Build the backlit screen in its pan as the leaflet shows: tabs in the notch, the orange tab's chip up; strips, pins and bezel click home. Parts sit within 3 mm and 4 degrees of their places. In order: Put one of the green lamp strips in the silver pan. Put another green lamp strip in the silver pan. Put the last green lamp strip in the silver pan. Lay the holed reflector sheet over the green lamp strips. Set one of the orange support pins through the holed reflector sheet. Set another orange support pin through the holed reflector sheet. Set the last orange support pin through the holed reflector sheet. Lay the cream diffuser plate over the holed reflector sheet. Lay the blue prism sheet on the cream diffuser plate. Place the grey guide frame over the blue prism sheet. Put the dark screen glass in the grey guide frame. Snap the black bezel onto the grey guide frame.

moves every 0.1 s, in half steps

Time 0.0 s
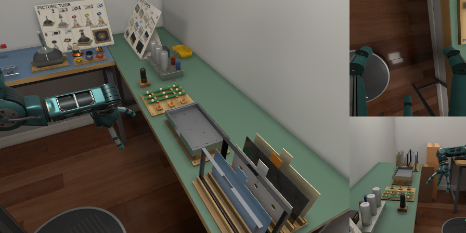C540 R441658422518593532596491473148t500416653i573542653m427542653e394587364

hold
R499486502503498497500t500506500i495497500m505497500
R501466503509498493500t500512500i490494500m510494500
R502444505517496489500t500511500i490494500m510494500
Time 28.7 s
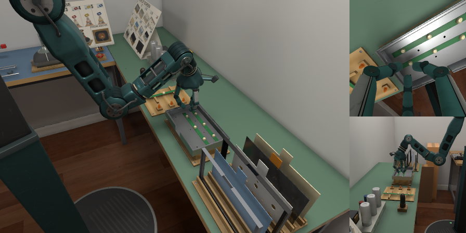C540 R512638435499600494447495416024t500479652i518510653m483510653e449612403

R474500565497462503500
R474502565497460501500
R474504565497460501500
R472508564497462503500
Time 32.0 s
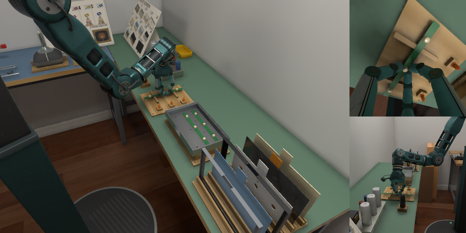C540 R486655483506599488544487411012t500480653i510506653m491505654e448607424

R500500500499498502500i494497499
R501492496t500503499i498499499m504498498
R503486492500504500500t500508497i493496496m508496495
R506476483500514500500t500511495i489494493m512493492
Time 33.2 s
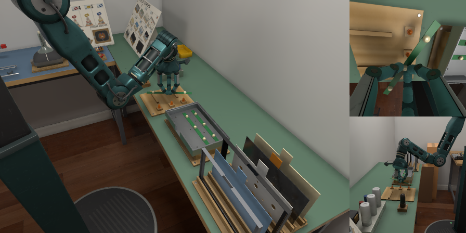C540 R493640461499599487494487401005t500482653i507504652m495503652e447610415

R520482441498538499500
R519486439500538500500
R519488437500538500500
R519490437500536500500
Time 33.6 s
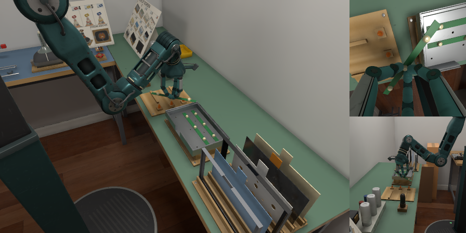C540 R497637448495599488467487407005t500482653i507504652m495503652e446612409

R520494435498536499500
R520498435497538501500
R520500435499538502500
R519502432500538500500
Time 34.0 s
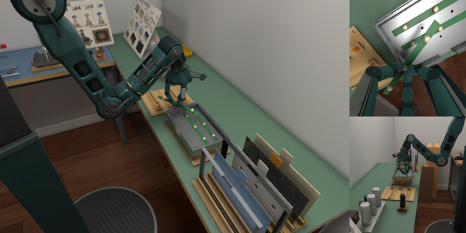C540 R501637434491599490442487419005t500482653i507504652m495503652e445613405

R519502432500538500500
R521504433498536499500
R520506435498536499500
R519508437500536500500
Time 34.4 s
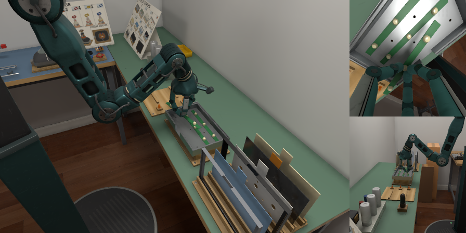C540 R505638420489599493423487438005t500482652i507504652m495503652e444613400

R518510440500534500500
R514518450497528501500
R511526466498522499500
R505528481498512499500
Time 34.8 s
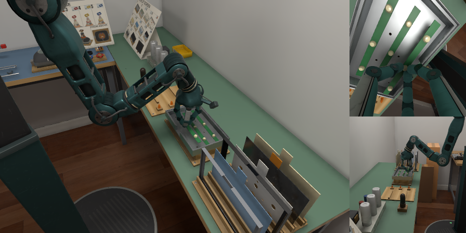C540 R508642411487599495412486454005t500482652i507504652m495503652e443614398

R501526492500504500500
R501516498
hold
hold
hold
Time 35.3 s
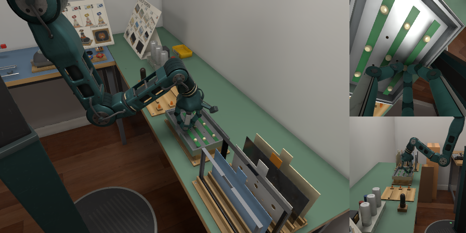C540 R508645410487599495412486455005t500482652i507504652m495503652e441614397

R497500501
R497502501
R497506501
R497508501
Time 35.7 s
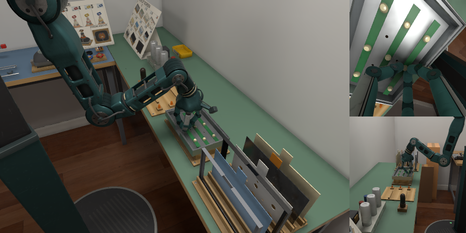C540 R508646411487599495412486455005t500482652i507504652m495503652e441614397

R498508499497502501500
R500508500
R500506500500500500500
R500506500
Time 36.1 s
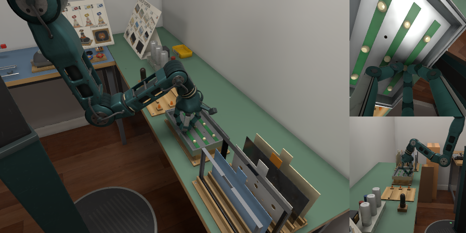C540 R508647411487599494412486455005t500482652i507504652m495503652e440614397

hold
hold
Rt500509497i490494494m511494494
Rt500503499i497498498m504498498
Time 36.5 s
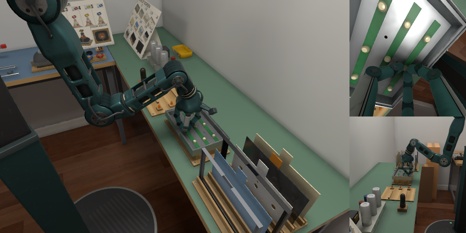C540 R508647411487599494412486455005t500482652i507504652m495503652e440614397

Rt500499500i501500500m499500500
Rt500498500i501501500m499501500
Rt500498500i502501500m498501500
Rt500497500i502501500m498501500
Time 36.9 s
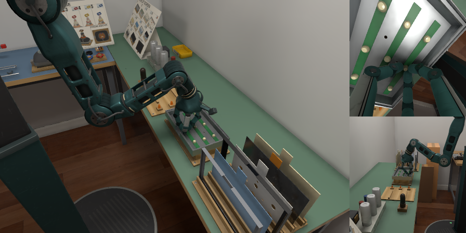C540 R508647411487599494412486455008t500481652i509505652m493504653e440614397

Rt500495500i503502499m497502499
Rt500494501i502501500
Rm498501500
Rt500495501
hold
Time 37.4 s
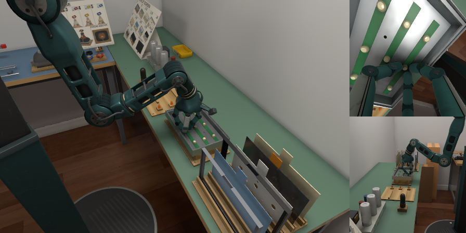C540 R508647411487599494412486455014t500478651i511506652m490506652e440614397

R502496501t500495502
R502492501501496496500t500498502i498499500m502499500
R502488501506490489500t500503501i496498500m504498500
R503490499507486486500t500506500i496498500
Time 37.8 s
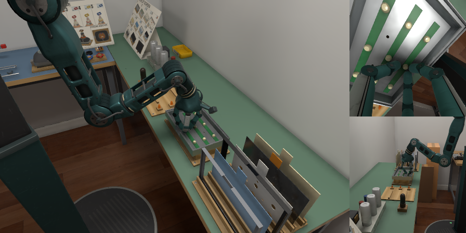C540 R508646411490599496413490452014t500475653i510506653m491505652e439615397

R504494500507486486500t500506500i496497500m504497500
R504498501507488488500t500506500i495497500
R502502501503492491500t500506500
R502504501501496496500t500506499
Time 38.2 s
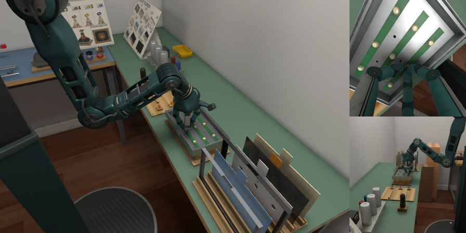C540 R509645411500600500417499444005t500483653i507504654m493504654e435615396

R500508500t500506500m503498499
R500512500t500506500
R500518500t500505500m502499499
R500526500t500506500i499499499
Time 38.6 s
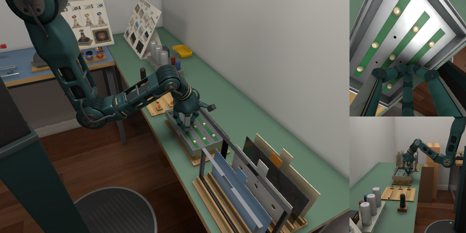C540 R509646411500600500417500444000t500490653i506503653m494503653e434615396

R500532500t500502499i497498498m503498498
R500536500t500505497i491495496m509495496
Rt500506496i490494495m510494495
hold
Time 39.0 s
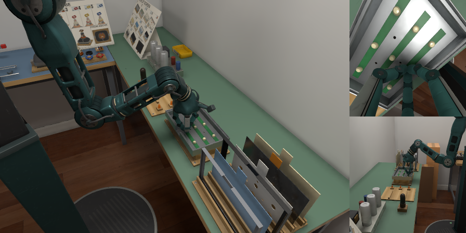C540 R509647411502600500417502444000t500491652i506503653m493504653e434615396

hold
R500518500
R502502501
R508478495
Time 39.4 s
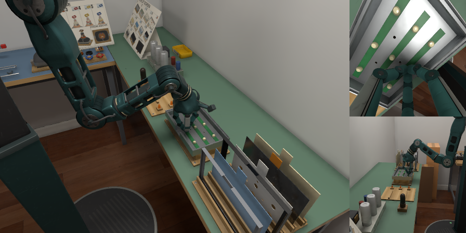C540 R509646411500600500417500444000t500493651i505503653m494504653e434615396

R516454485499502502500t500503498i493496496m507496496
R531436469500504500500t500499500i500500499m501500499
R542432456500504500500t500496501i505503500m496502500
R552432445499504502500t500491500i509505499m492504499
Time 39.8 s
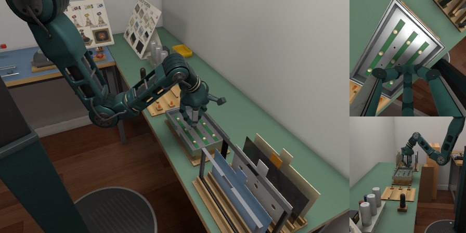C540 R516633404500600500416500446002t500490652i508504653m492505653e445613395

R560436437499504502500t500493500
R564440432497506501500
R563442427497506501500
R562448425500506500500
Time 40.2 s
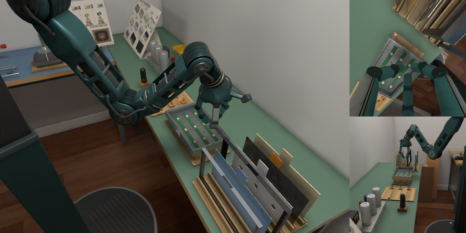C540 R530620389499600499414498449016t500484652i514508652m486508652e463606389

R560456420500506500500
R560466413498506499500
R559474411498508499500
R556484408501508498500
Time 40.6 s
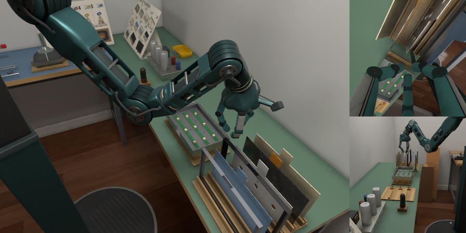C540 R542614370498600499411498454016t500484652i514508652m486508652e476596380

R554492405501506498500
R551500404499506497500
R547504409499506497500
R538506427499506497500
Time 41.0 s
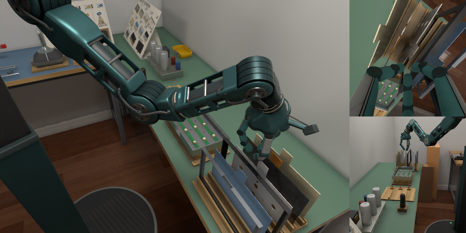C540 R553614351499600500409499458016t500484652i514508652m486508652e483586369

R526504446499504497500
R513502471499502497500
R505500491
hold
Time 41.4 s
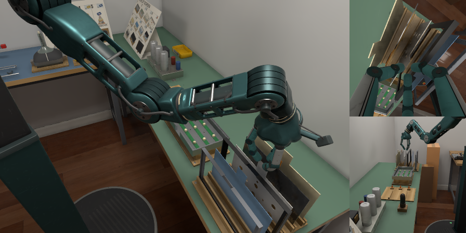C540 R556614345500600500409500459016t500484652i514508652m486508652e485582365

hold
hold
hold
R500508500
R500518500
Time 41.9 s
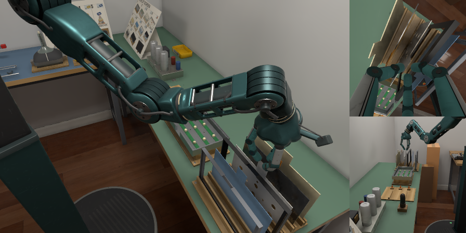C540 R556615345500600500409500459016t500484652i514508652m486508652e485582365

R497524501
R497522501t500502500i498499500m502499500
R500516500t500504500i496498500m504498500
hold
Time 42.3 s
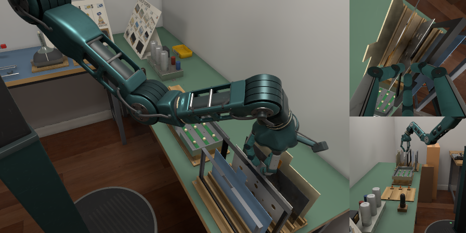C540 R556619345500600500409500459013t500485652i513508652m487507652e484584366

R500502500t500504500i496498500m504497500
Rt500504500i496498500m504497500
Rt500504500i496498500m504497500
R500498500t500502500i496498500m505497500
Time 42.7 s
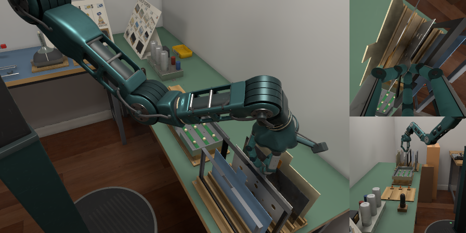C540 R556619345500600500409500459004t500489652i509505653m491505653e484584366

R502496501t500499500i495497500m500500499
R502494501t500501499i499499499m502499498
R499486504503500499500t500510495i490494493m511493493
R493474506503500497500t500518490i482489486m521488486
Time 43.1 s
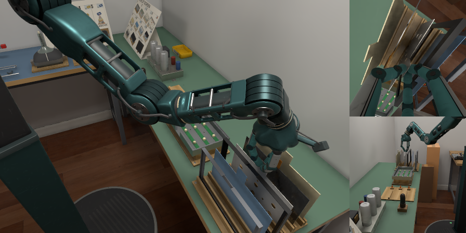C540 R556618346500600500409500459001t500489652i507504652m493504652e484584365

R480460518505498493500t500522486i476486480m526485479
R467450532509496488500t500521487i476486480m525486480
R451446550513492481500t500520488i476486481
R438446564517490477500
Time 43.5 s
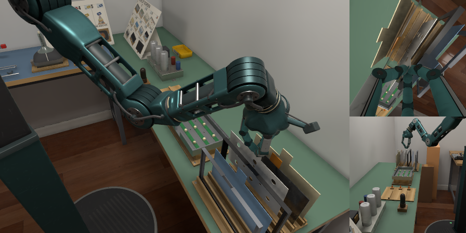C540 R550608352509599506411511457000t500491651i506503651m495503651e479589366

R428452574517490477500
R423460574519490477500
R419472574520490475500
R415480573521490473500
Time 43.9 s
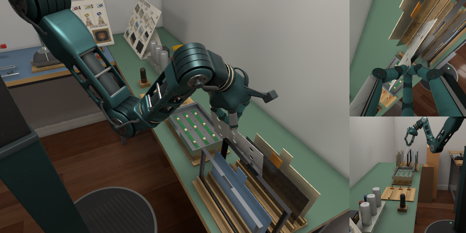C540 R534599368527594520418533453000t500491651i506503651m495503651e467600370

R413490572522492474500
R417502569523492472500
R421516563522492470500
R429526555521494467500
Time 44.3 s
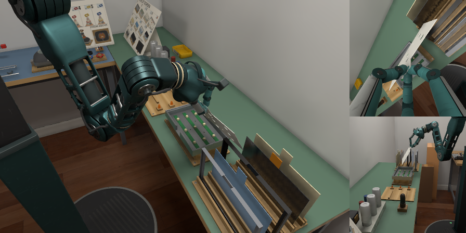C540 R517599382544583535430556455000t500491651i506503651m495503651e445612379

R442536547521498467500
R453544540521500467500
R462554533519502466500
R470560529519502466500
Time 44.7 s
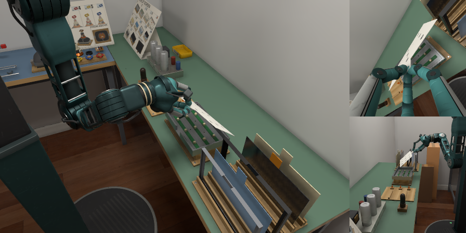C540 R507608392562564546447577465000t500491651i506503651m495503651e419616399

R475564527519504466500
R476568525517506466500
R478570524517510466500
R480570525517510466500
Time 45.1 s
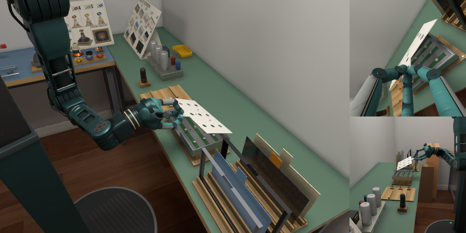C540 R502621397577539550467592479000t500491651i506503651m495503651e406612413

R480570525517510466500
R481570523516512468500
R483568523518512468500
R483566522517512470500
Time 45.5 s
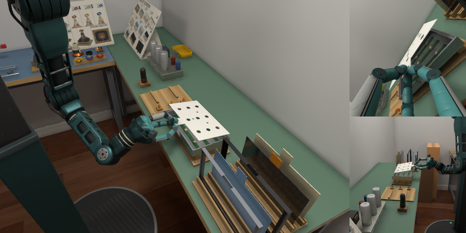C540 R498635402588512546489599494000t500491652i506503651m495503651e403612413

R487554519513510477500
R491542514508508484500
R495524507505504491500
R499508502501502496500
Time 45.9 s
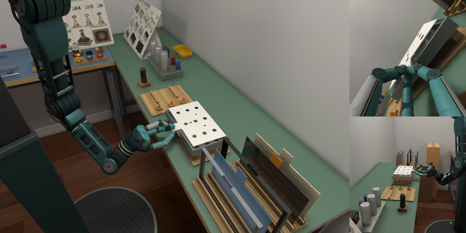C540 R496643405591497541503600502000t500491652i506503651m495503651e406614406

hold
hold
R500504500500498500500
R501510498500496500500
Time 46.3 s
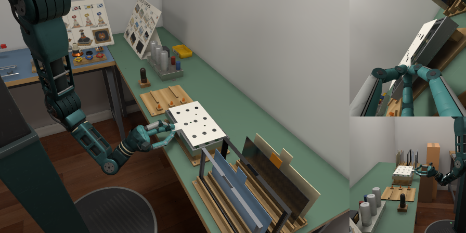C540 R496644405591497541503600502000t500491652i506503651m495503651e407614405

R501516496498496499500
R501518498
R500524500500498500500
R502526501
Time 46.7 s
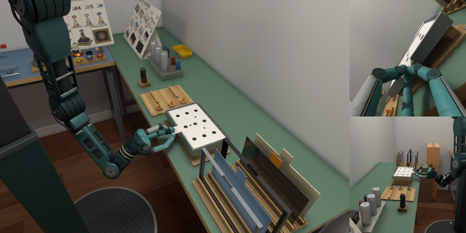C540 R496648405590496543503600501000t500491652i506503651m495503651e412615403

R500524500
R500520500
hold
hold
